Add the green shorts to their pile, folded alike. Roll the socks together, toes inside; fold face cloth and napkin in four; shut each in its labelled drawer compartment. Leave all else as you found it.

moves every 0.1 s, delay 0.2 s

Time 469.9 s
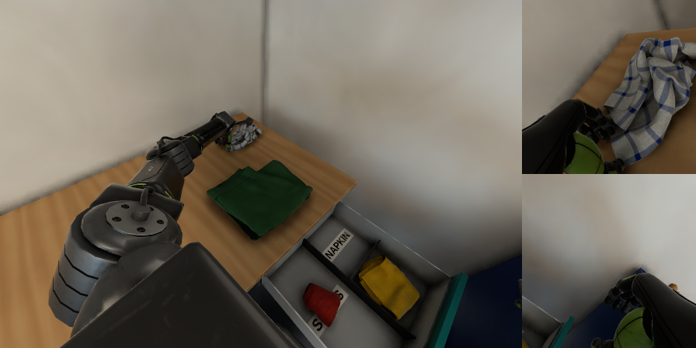C546 R628603277522595522567469568049t515515624i521579625m504579625r488579621l472581609e611587177 L461641439498600504536504407034t515478625i521429626m504428625r488428622l472426610e445579343 E543546

hold
hold
L500499499
hold
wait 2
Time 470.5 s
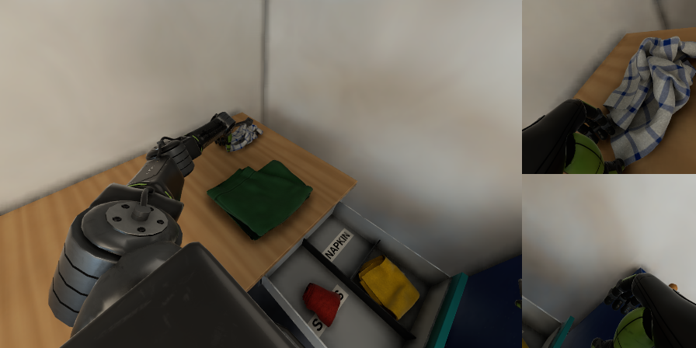C546 R628603277522595522567469568049t515515624i521579625m504579625r488579621l472581609e611587177 L461641439498600504536504407034t515478625i521429626m504428625r488428622l472426610e445579343 E543546

L500500499
hold
L500500498
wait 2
L500500499500501500500
L500500499500502500500
L501500499500504500500t500500499
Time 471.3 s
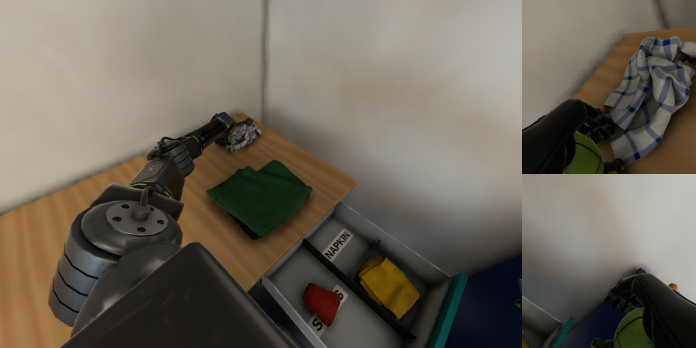C546 R628603278522595522567469568049t515515624i521579625m504579625r488579621l472581609e611587177 L461641439498600504536504407034t515478625i521429626m504428625r488428622l472426610e445579343 E543546

L501501499499505500500
L501500499499505499500
L501500499500505499500
L500500499500504500500t500501501
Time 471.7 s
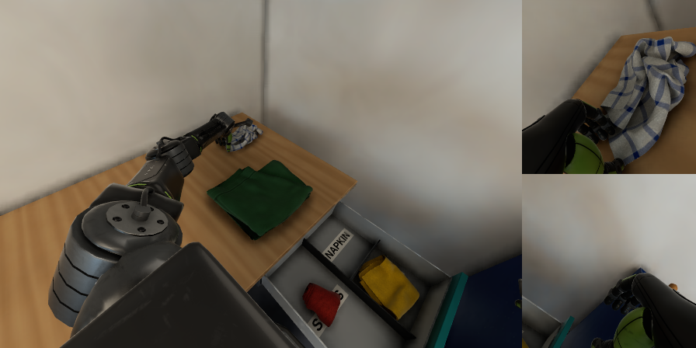C546 R628603278522595522567469568049t515515624i521579625m504579625r488579621l472581609e611587177 L461641439499600504532504405034t515477624i521429626m504428625r488428622l472426610e444579343 E543546

R500499499 L500499499500504500500
L500500499500503500500
L500500499500502500500
hold
